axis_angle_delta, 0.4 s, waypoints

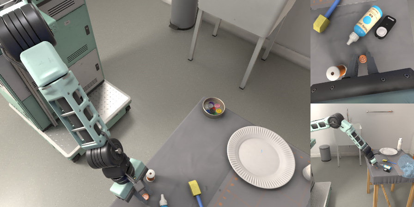R 922 -266 16, 53 8 -85, 15 -99 0, 20. Camera 1064 -404 809, -35 45 -82, 78 63 1

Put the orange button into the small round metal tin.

position: 0.0 1.5 5.0; rotation: -0.07 -0.08 0.99 1.6; gripper: 1.7
